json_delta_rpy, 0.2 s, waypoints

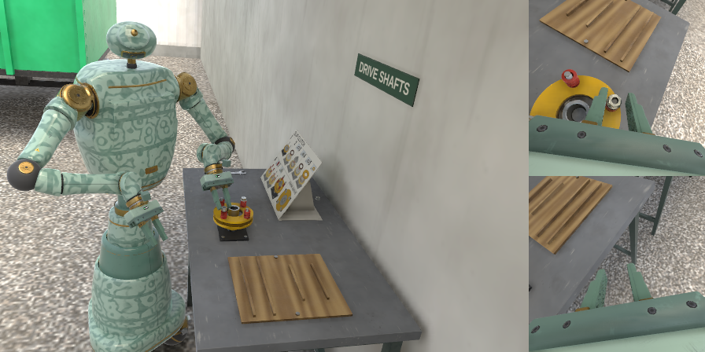R 456 -219 111, 71 4 -71, 6 -100 0, 33. L 471 68 138, 66 -25 -71, -36 -93 0, 29. Base. Camera 1398 -995 890, -53 74 -40, 78 61 10

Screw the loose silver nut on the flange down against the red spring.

{"right": {"position": {"x": -0.1, "y": 0.0, "z": 0.0}}, "left": {"position": {"x": 1.1, "y": -0.6, "z": 0.3}, "rotation": {"roll": 1.8, "pitch": 5.1, "yaw": 0.6}}, "base": {"forward": 0.1, "left": 0.0, "turn_left": 0.0}}
